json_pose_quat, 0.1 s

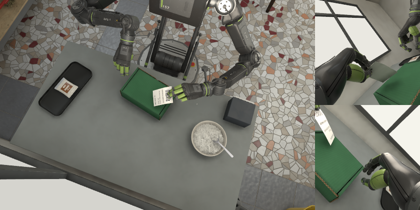R 469 -114 141, 25 2 -97, 96 10 25, 15, tips 15 32 125, 24 61 126, 6 62 126, -10 40 66, -21 39 60. L 524 125 174, 49 -71 -50, -28 42 -86, 0, tips 15 -41 124, 23 -53 125, 6 -52 125, -10 -43 56, -22 -42 51. Base. Camera 893 154 1134, -30 -7 -95, -34 94 4
{"right": {"position": [0.469, -0.114, 0.141], "rotation": [0.088, 0.666, 0.735, 0.092], "gripper": 0.015, "thumb": [0.015, 0.032, 0.125], "index": [0.024, 0.061, 0.126], "middle": [0.006, 0.062, 0.126], "ring": [-0.010, 0.040, 0.066], "little": [-0.021, 0.039, 0.060]}, "left": {"position": [0.524, 0.125, 0.174], "rotation": [0.149, -0.255, 0.828, -0.476], "gripper": 0.000, "thumb": [0.015, -0.041, 0.124], "index": [0.023, -0.053, 0.125], "middle": [0.006, -0.052, 0.125], "ring": [-0.010, -0.043, 0.056], "little": [-0.022, -0.042, 0.051]}, "base": [0.000, 0.000, 0.000]}

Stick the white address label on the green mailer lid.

{"right": {"rotation": [0.088, 0.666, 0.735, 0.093], "middle": [0.006, 0.061, 0.126]}, "left": {"position": [0.519, 0.098, 0.173], "rotation": [0.109, -0.186, 0.847, -0.487], "thumb": [0.014, -0.048, 0.121], "index": [0.022, -0.049, 0.123], "middle": [0.006, -0.048, 0.124], "ring": [-0.010, -0.042, 0.057]}, "base": [0.000, 0.000, 0.001]}
